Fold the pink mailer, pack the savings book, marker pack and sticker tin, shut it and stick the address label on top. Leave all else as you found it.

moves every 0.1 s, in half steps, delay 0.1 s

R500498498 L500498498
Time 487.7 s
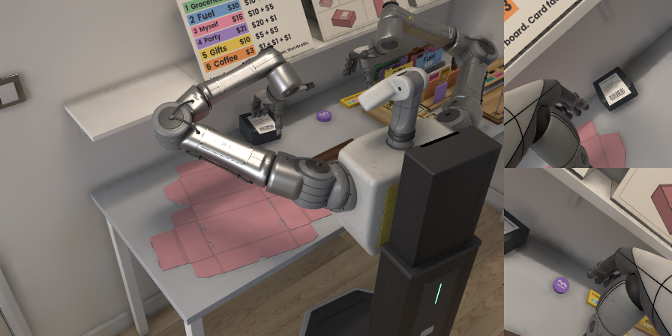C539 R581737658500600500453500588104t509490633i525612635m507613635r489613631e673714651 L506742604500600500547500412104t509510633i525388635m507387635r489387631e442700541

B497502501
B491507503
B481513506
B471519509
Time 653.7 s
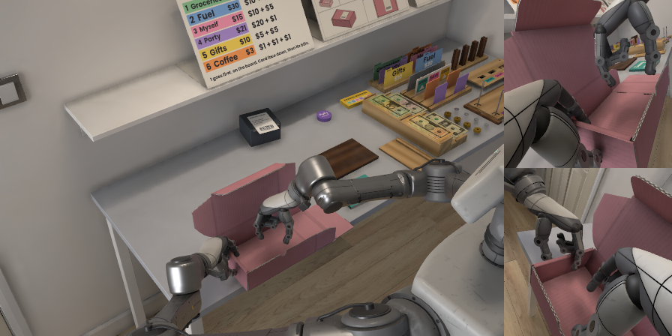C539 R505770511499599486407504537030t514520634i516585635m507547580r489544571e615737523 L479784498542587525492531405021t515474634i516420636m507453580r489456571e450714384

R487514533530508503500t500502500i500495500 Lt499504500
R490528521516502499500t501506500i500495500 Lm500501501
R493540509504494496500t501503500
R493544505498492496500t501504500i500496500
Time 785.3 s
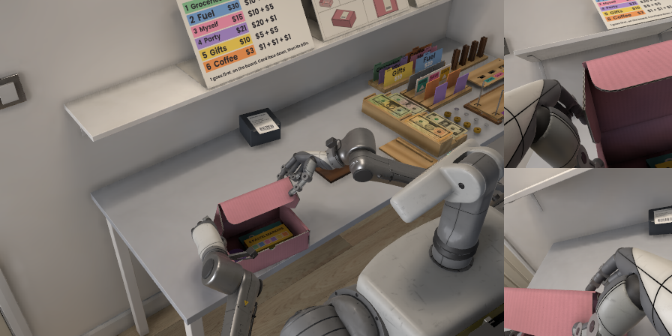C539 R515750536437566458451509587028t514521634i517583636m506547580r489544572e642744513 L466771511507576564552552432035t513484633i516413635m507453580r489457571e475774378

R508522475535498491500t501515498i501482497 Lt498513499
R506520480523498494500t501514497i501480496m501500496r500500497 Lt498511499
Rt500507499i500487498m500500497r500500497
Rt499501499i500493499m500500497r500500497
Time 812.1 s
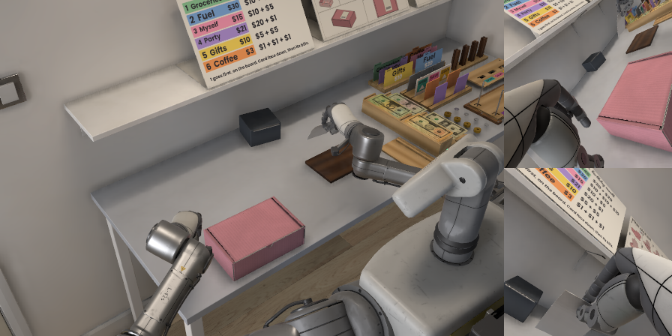C539 R549746607474571566474430566000t517543633i518555635m507548568r489546560e645744516 L455759495503597525488525404026t514479634i517420635m507453580r489457571e433726372

Rt499506498
Rt499506498
R494498483t499506498 L502498502500506500500t501497500i500502500
R471498447500496500500t499506498 L501498512500520500500t501495500i500504500
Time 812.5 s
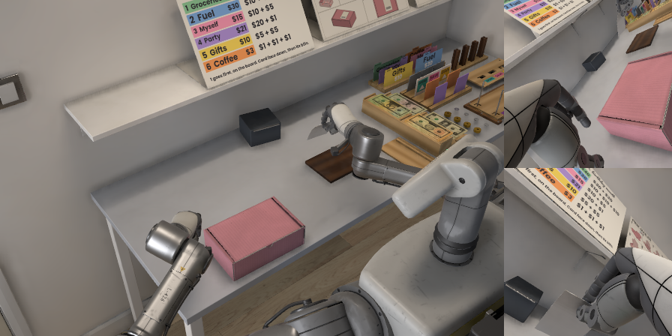C539 R549746607474571566474430566000t517543633i518555635m507548568r489546560e645745515 L455760494503597525488525404026t514479634i517420635m507453580r489457571e433726372

R452500415500494500500t499506498 L498498522500532500500
R443500402500492500500t499506498e477524488 L496498526500536500500t501496500i500504500
R441500402500492500500t499506498e473522489 L498498526500538500500t499500500i500501500
R441500402500492500500t499506498e465526487 L500496526498538500500t501490498i501510498m500500498r500500498
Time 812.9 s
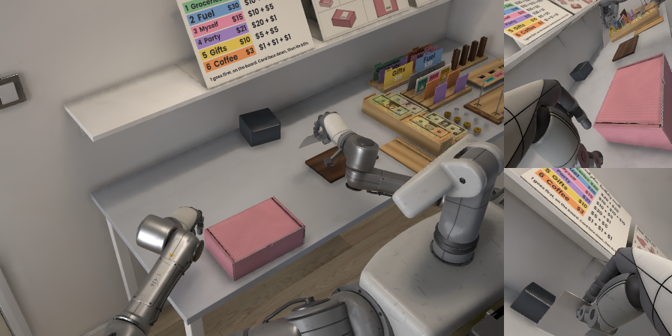C539 R538746590471571564471429565000t517543633i518555635m507548568r489546560e641750512 L454760499508597523467525409019t515474634i517424635m507453580r489457571e430717379

R443500402500492500500t499506498e459528484 L500496526498536500500t500499500i499501500m500499500r500500499
R443500402500492500500t499506498e457528484 L499496528500536500500t500496499i500504499
R443500402500492500500t499506498e453526484 L497496528500538500500t501486497i502513497m500500498r500500498
R443498402500492500500t499506498e449526483 L500496526500538500500t500502501i500498501m500500501r500500501
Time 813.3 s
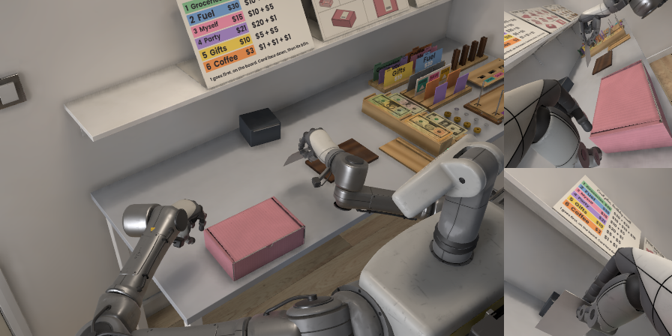C539 R526747570468571563468429563000t517543633i518555635m507548568r489546560e632756509 L454760505514597520443525421013t515470633i517428634m507453580r489457570e430714391

R443498402500492500500t499506498e446524481 L502496522500532500500t500495499i500505499m500500499r500500499
R443498402500492500500t499506498e442524479 L503496512500518502500t498510502i498491502m500500502r500500502
R443498402500492500500t499506498e440522476
R443498402500492500500t499506498e436522474
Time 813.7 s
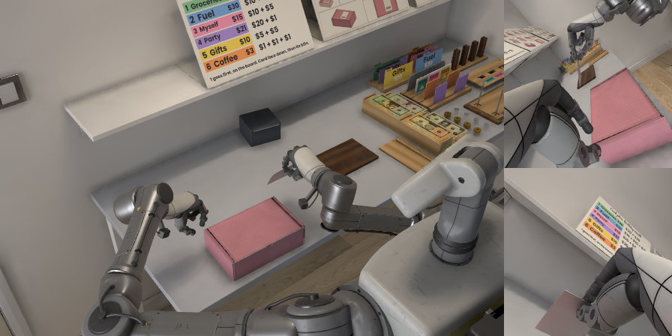C539 R513747549464571561464429561000t517543633i518555635m507548568r489546560e621761504 L454760509517597517430524433010t516468633i517430634m507453580r489457570e432714399

R443500402500492500500t499506498e434520472
R445502404498492500500t499506498e434518470
R453500419t499506498e444512473
R474498453500496500500t499506498e467506485
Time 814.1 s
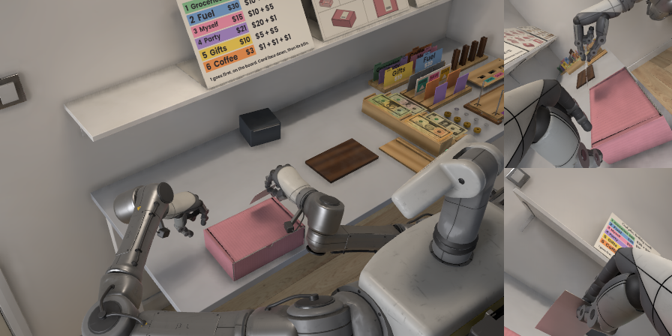C539 R501747529461571559461429559000t517543633i518555635m507548568r489546560e608765498 L454760509517597517430524433016t515472634i516427635m507453581r489457571e432714399

Rt499506498e490502497
Rt499506498
Rt499506498
Rt499506498
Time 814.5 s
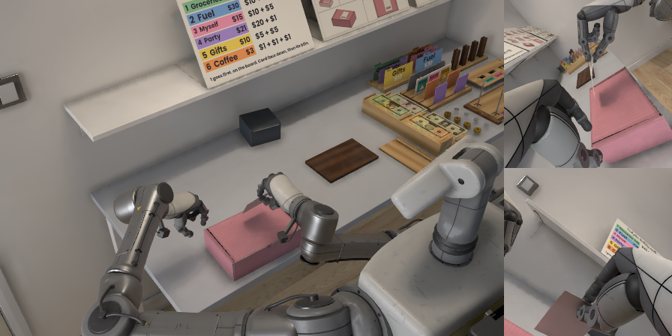C539 R498747526461571559460429559000t517543633i518555635m507548568r489546560e607766497 L454760509517597517430524433016t515472634i516427635m507453581r489457571e431714399

Rt499506498
R504500500t499506498
Rt499506498
Rt499506498
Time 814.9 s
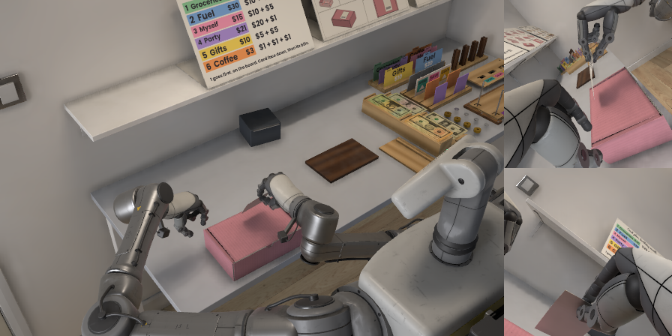C539 R498747526461571559460429559000t517543633i518555635m507548568r489546560e607766497 L454760509517597517430524433016t515472634i516427635m507453581r489457571e431714398

Rt499506498
Rt499506498
Rt499506498
Rt499507498
R502500500t499507498
R493522513t499506498
R481550526t499506498
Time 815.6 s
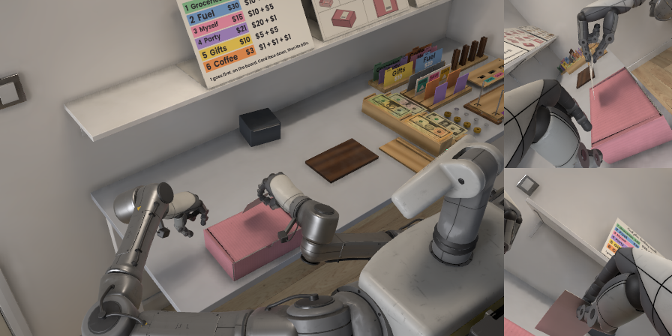C539 R498749527461571559460429559000t517543633i518555635m507548568r489546560e607766497 L454759509517597517430524433016t515472634i516427635m507453581r489457571e431714398

R486552523t499506498e506502497
R497538508500500502500t499506498e508502497 L504498500
R511528489t499506498e515508491 L530498521500502498500
R518530476t499506498e520514484 L566500546500506498500
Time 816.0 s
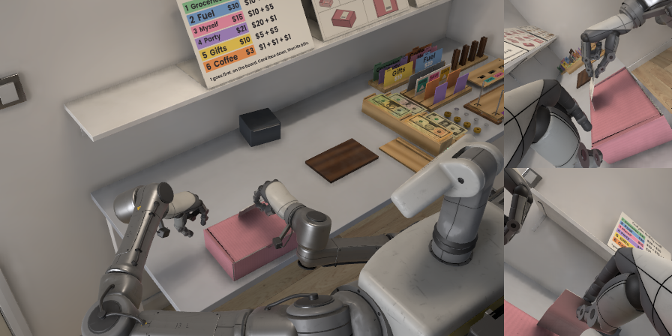C539 R496758529461570559461429559000t517542633i518555635m507548568r489546560e609767496 L456760510518597517430525433016t515472634i516427635m507453581r489457571e432715400

R523534472t499507498 L586502564500506500500
R520538474t499507498 L588502566500506500500
R518540476t499507498 L586502566502506500500
R514542479t499507497 L586502564502506498500e537506576
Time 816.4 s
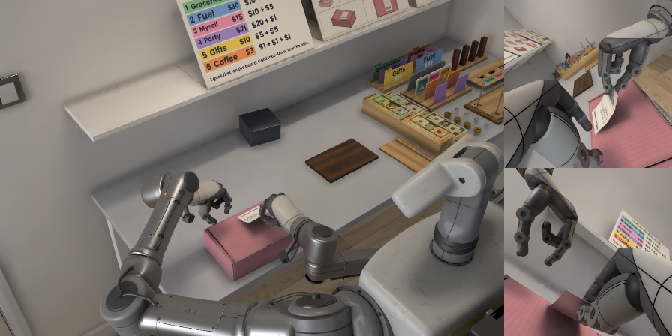C539 R500766523460570559461429559000t517543633i518555635m507548568r489546560e614771491 L474760524519597516427525437016t515472634i516427635m507453581r489457571e438717415

R511534485t499507497 L586502564502504498500
R507524491t498507498 L584502564502504500500
R504512496t498506498 L560528544502504500500
Rt498507498 L527560517
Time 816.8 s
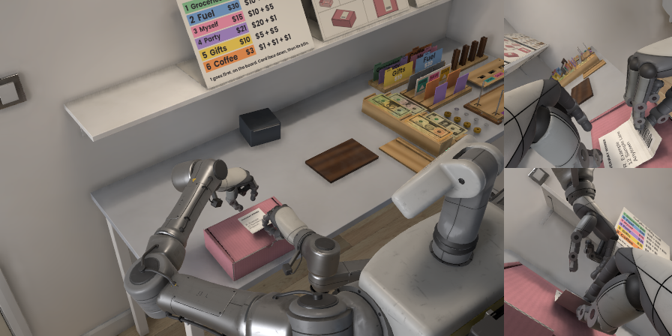C539 R501772521460570559461429559000t517543633i518555635m507548568r489546560e616773488 L490765537521597515424526440016t515472634i516427635m507453581r489457571e447719429

R500498498t498507498 L504562498
Rt498507498 L498542496
Rt498507497 L500524498
Rt498507497 L502522498
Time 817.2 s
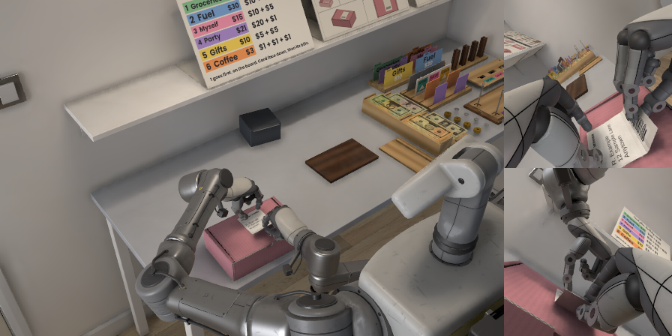C539 R501772521460571559461429559000t517543633i518556635m507548568r489546560e617773488 L490773537521596516425526440016t515472634i516427635m507453581r489457571e450724429

Rt498507497 L500516498
Rt498507498
Rt498507498
Rt498507498 Lt499504501
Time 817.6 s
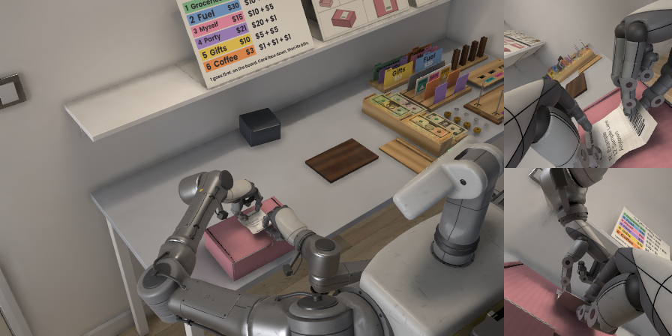C539 R501772521460570559461429559000t517543633i518556635m507548568r489546560e616773488 L490774536520597516425526440013t515469633i516427635m507453581r489457571e450725429

Rt498507498
Rt498507497 L504512498t499505502
Rt499504499i501496499 Lt499506502
R500496502t500501500i500499500 Lt499507502
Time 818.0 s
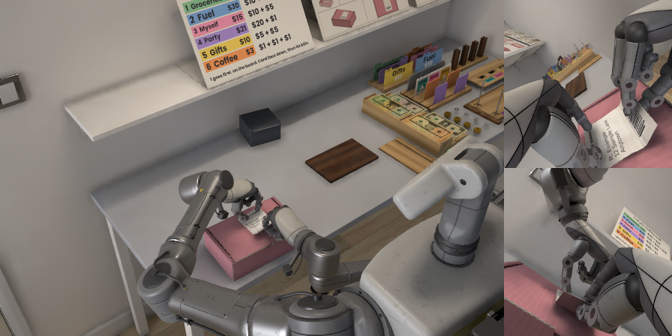C539 R501772521460570559461429559000t517543633i518556635m507548568r489546560e616773488 L490774536520597516425525440013t515469634i516427635m507453581r489457571e450725429

Rt500499500i500501500
R500494504e495492510 Lt499508502
R498494504t500499500i500501500
R498494504t500498500i500502500 Lt499509502
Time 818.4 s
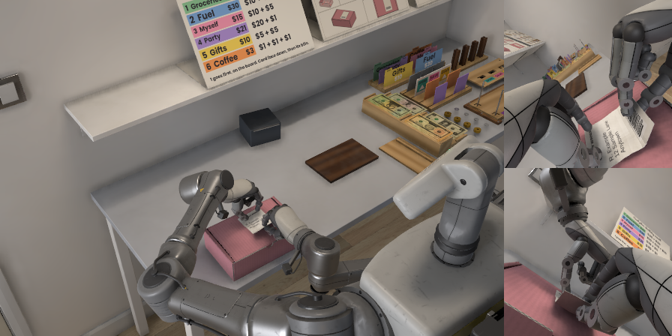C539 R501771522460570559461429559000t517542633i518557635m507548568r489546560e616772489 L490774537520597516424525440014t515470634i516427635m507453581r489457571e450724430

R498496504t499495500i499504500
R500496504t498490500i498510500m500500502r500498504 Lt498509501
R502496500t499495500i499504500r500498505 Lt498510501
R507496493t499494500i499506500m500497505r500499506
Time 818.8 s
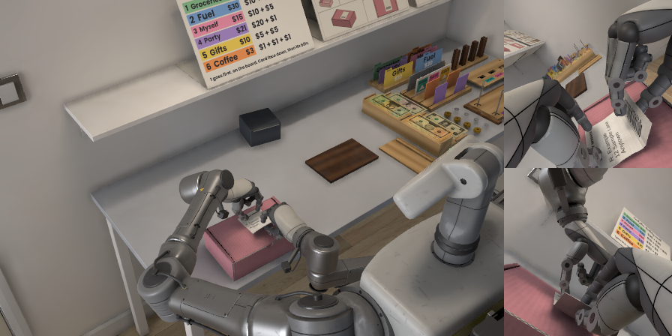C539 R501770522460570559461429559006t516534634i517564635m507548569r489545563e616771490 L490774537520597516424525440014t515470634i516427635m507453581r489457571e450724430

R509496485t499493500i500505500m500499507r500499505 Lt498511501
R512498483t498492500i499506500m500500504r500499505
R514498481t499497501m500500503r500499504 Lt498511502
R514498481t500502501m500500502
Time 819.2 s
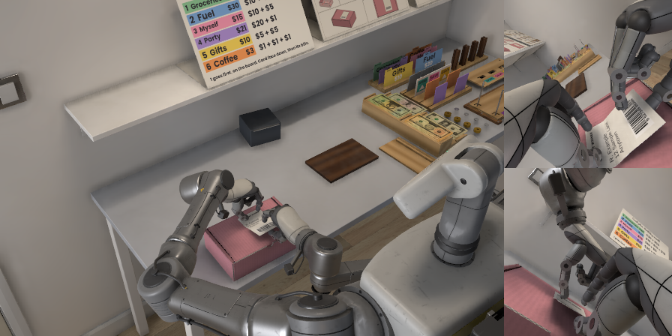C539 R503770519460570559461429559015t515527634i516569635m507547575r489543570e617773488 L490774537520597516425526440015t515471634i516427635m507453581r489457571e450724430

R514492481t500500501i500505500 Lt498511502
R512478481t500498500i500506500m500500502r500500501
R512472483m500500502e498498504 Lt498512502
R507482491m500500502
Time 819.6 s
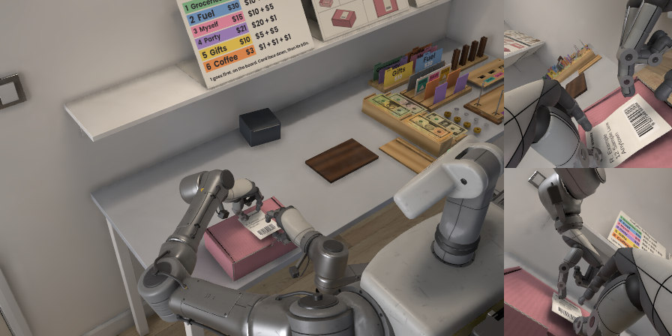C539 R505766515460570559461429559018t515527634i516574635m507547578r489543571e618773487 L490773537520597516425526440015t515471634i516427635m507453581r489457571e450724430

Rm499500502
Lt498513501
hold
R500498500
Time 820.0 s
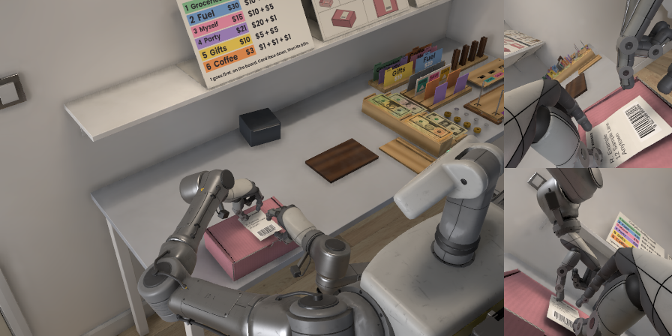C539 R506766515460570559461429559019t515526634i517575635m506547580r489543571e618773487 L490773537520597516425526440015t515471634i516427635m507453581r489457571e450724430

hold
R498498500 Lt498513502
hold
Lt498514502
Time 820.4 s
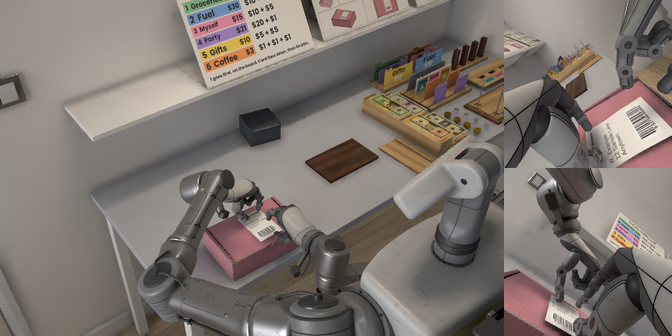C539 R505765515460570559461429559019t515526634i517575635m506547580r489543571e618773487 L490773537520597516425526440015t515472634i516427635m507453581r489457571e450724430

hold
hold
R536482523491494493500t500497500i500503500 L500516498495500508500
R570464547481486484500t499493500i500506500e569468553 L502518500489500515500
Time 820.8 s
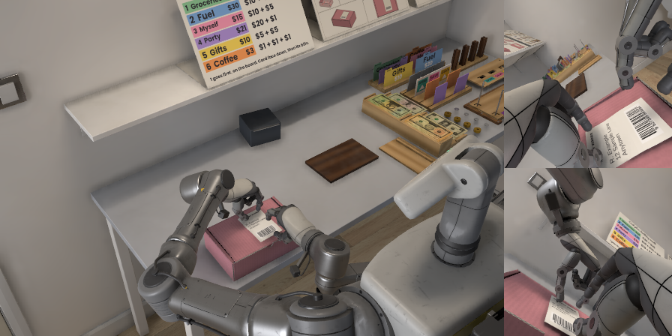C539 R510763518461574555457433561021t514525634i517577635m506547580r489543571e620772488 L490774537517598513424521439015t515471634i516427635m507453581r489457571e450724430

R587454556478482482500t499490500i500509500e586450570 L506518503484500517500
R587454556478482482500t500499500i500501500e586438572 L504518500484500519500t497516501
R583464560480484482500t500499500i500501500e590426571 L502520498486500519500
R580472564482484480500t500497500i500503500 L500516498486500517500t497517501i500497500
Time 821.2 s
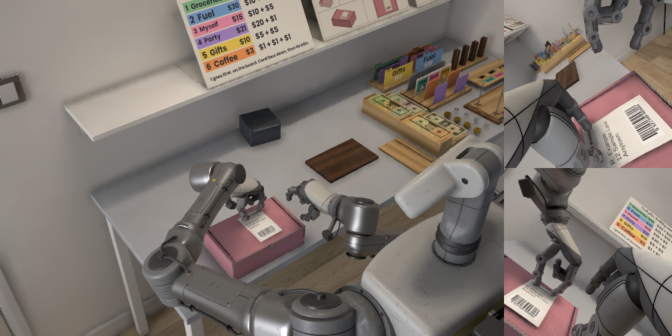C539 R526756528465585539443447563027t514521634i517581635m506547580r489543571e639760503 L491775537505600504422506438016t515472634i516427635m507453581r489457571e452718436

R578476567484484480500t499492500i500508500 L498498496491500509500t497517501
R578478569484482480500t498490499i499510500 L499482490t497517501e494480501
R576480569484482480500t498489499i499511500 L517478463t499506500
R578478567484484480500t498489500i500511500 L536486441t502491499
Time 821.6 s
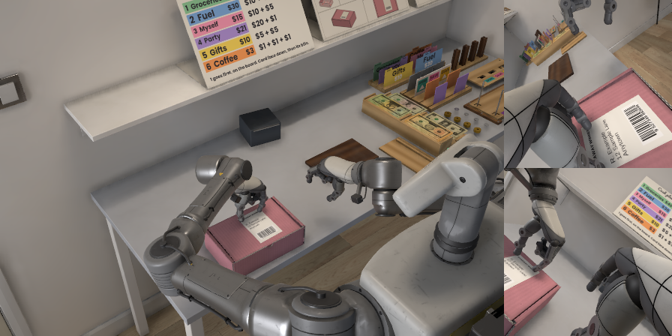C539 R543753543474593524428464560043t512510634i516592635m506547580r489543571e660738513 L492772535501600500422500437034t512489635i516424635m507453581r489457571e451714436

R580478568482484480500t498490500i500510500 L531506451t502487499
R574480565484484482500 L512516479500500500500t502488499
R546488544489490491500e533418511 L500524496
R517496516 L498522500
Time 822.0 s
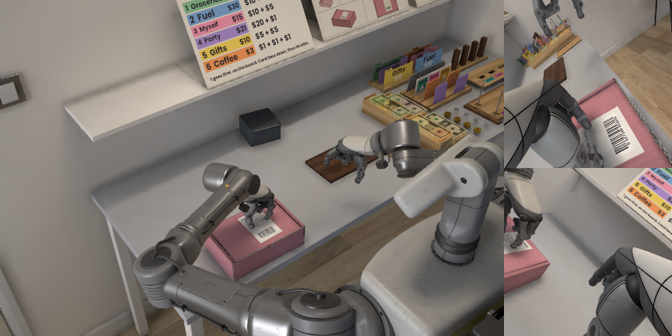C539 R558750555482598511419479555057t510501634i516602635m506547580r489543571e673715517 L497775529500600500422500437021t514476634i517425635m507453581r489457571e448717432

L498514496
L498510496t500499500i500501500
L498494496i500500501
L503478492t500501500i500499500
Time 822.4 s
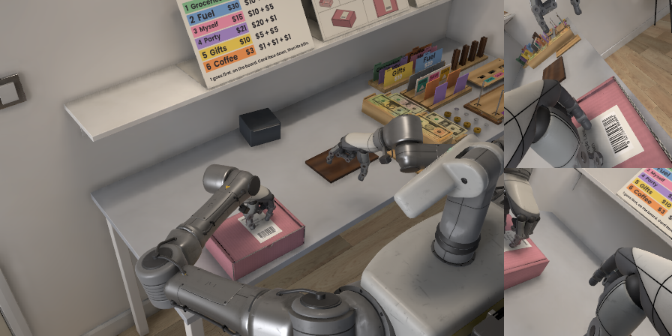C539 R558750555482598511419479555058t510501634i516602635m506547580r489543571e674714517 L496775529500600500422500437021t514475634i516424635m507453581r489457571e449717432

L519476468t500502500i500497500
L535486443
L528506452
L510518479
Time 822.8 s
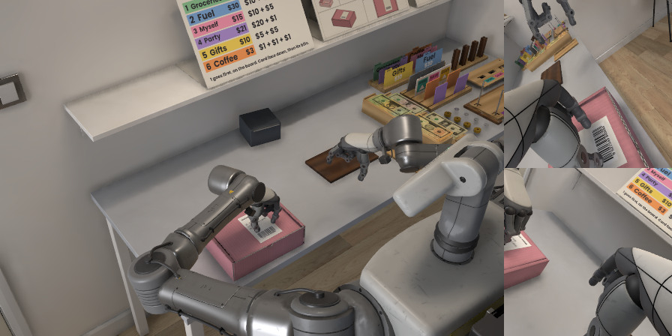C539 R558749554482598512419479555058t510501634i516602635m506547580r489543571e674714517 L501773521500600500422500437024t514477634i517421635m507453581r489457571e445717427

L502526496
L500524500
L500514498
hold
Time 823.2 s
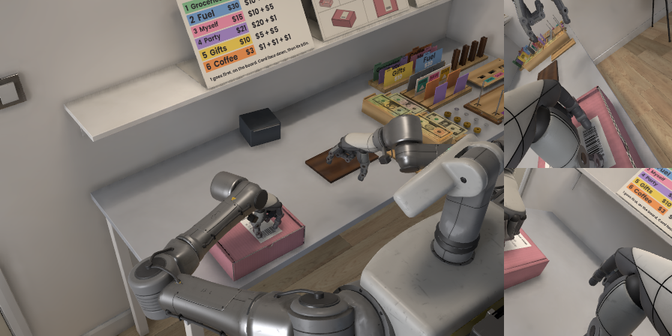C539 R558749554482598512419479555058t510501634i516602635m506547580r489543571e674714517 L502776521500600500422500437024t514478634i517422635m507453581r489457571e446719427

hold
Li499498501
hold
Lt500499501
L498506496t500500501i499495501
L496470498t499505500i499490500
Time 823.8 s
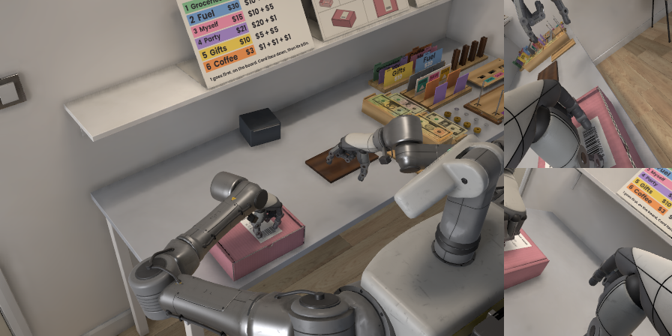C539 R558750555482598511419479555058t510501634i516602635m506547580r489543571e674714517 L502775521500600500422500438024t514478635i516421636m507453581r489457571e446719427

L492430495500498500500t500501500i500494500e486460503
L470424479504486498500t499503500i500496500e467458471
L446452455506472499500t499505500i500497500
L431474441506464497500t498509500i500494500
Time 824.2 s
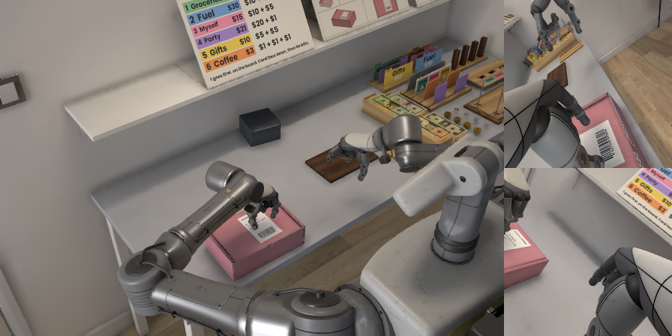C539 R558750555482598511419479555058t510501634i516602635m506547580r489543571e674714517 L496764517500600502429502430032t513482635i516415636m507453581r489457571e439713420

L427480441506462497500t498510500i500492500
L427482443506462497500t498511499i500490500
L429482443506462497500t498511499i500489500
L429482443506462497500t499509500i501491500
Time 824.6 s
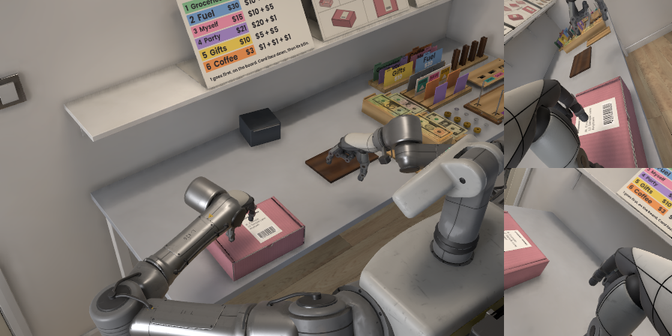C539 R558750555482598511419479555058t510501634i516602635m506547580r489543571e674714517 L481759506502600508451508413050t511495634i516403636m507453581r489457571e432713400

L429482443506464499500t499505500
L429482441506464499500
L429482443506462499500
L429482443506462497500
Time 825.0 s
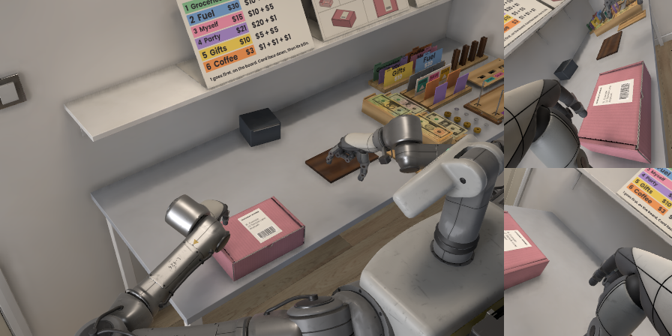C539 R557750555482598511419479555058t510501634i516602635m506547580r489543571e674714517 L466755495501599513476513404058t510500634i517398636m507453581r489457571e429713381

L429482443506462497500
L429482443506462499500
L431482443506462499500
L431482443506462499500
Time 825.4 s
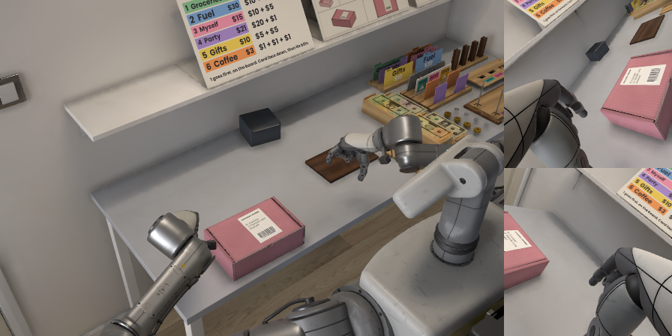C539 R557750555482598511419479555058t510501634i516602635m506547580r489543571e674714517 L450752483499598518503518402058t510500634i517398636m507453581r489457571e429711364

L435482448506466499500
L459488466504478500500
L485496487
hold
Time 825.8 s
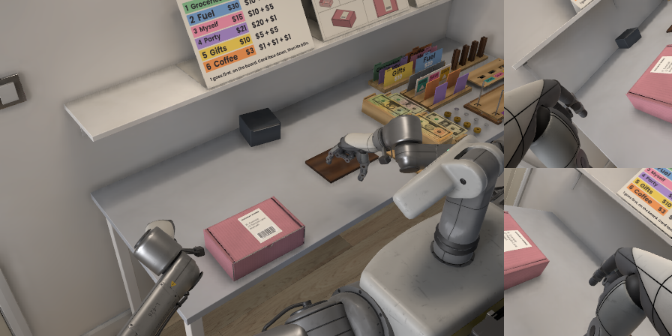C539 R557749554482598511419479555058t510501634i516602635m506547580r489543571e674714517 L441749476496598521520521404058t510500634i517398636m507453581r489457571e430710355

hold
hold
hold
hold
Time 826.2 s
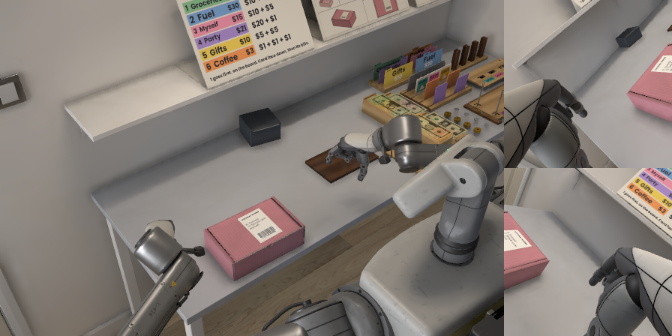C539 R557750555482598511419479555058t510501634i516602635m506547580r489543571e674714517 L441749476496598520520521404058t510500634i517398636m507453581r489457571e430710355

hold
hold
hold
hold
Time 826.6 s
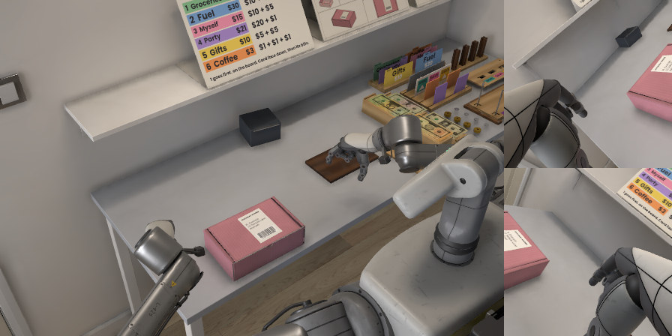C539 R557750555483598511419479555058t510501634i516602635m506547580r489543571e674714517 L441749477496598520520521404058t510500634i517398636m507453581r489457571e430710355

hold
hold
hold
hold
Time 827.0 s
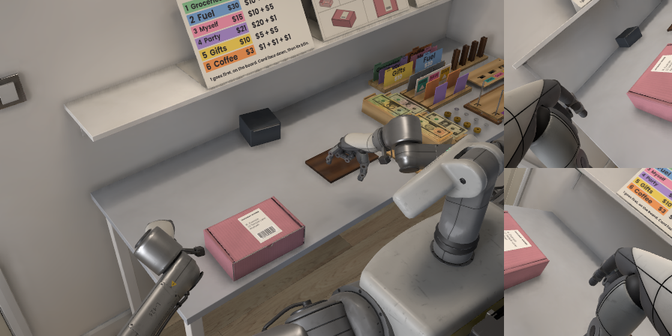C539 R557750555483598511419479555058t510501634i516602635m506547580r489543571e674714517 L441749477496598520520521404058t510500634i517398636m507453581r489457571e430710355

done
